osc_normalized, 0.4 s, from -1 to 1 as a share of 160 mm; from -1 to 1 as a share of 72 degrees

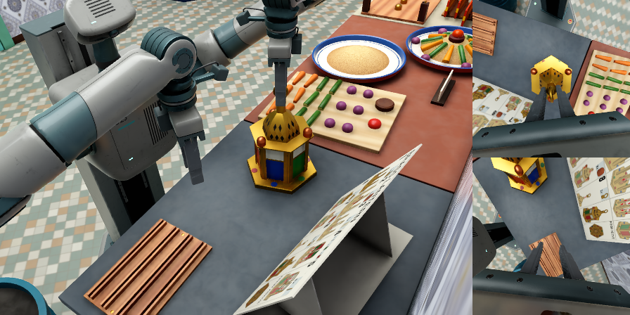R 454 -98 240, 0 0 -100, 88 -47 0, 42. L 444 213 240, 0 0 -100, -53 85 0, 26. Base. Camera 939 -449 794, -53 52 -67, 75 66 -8

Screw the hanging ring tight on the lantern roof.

[0.000, 0.000, 0.000, 0.000, 0.000, 0.000, 0.34, 0.000, 0.000, 0.000, -0.001, 0.002, 0.001, 0.13, 0.000, 0.000, 0.000]
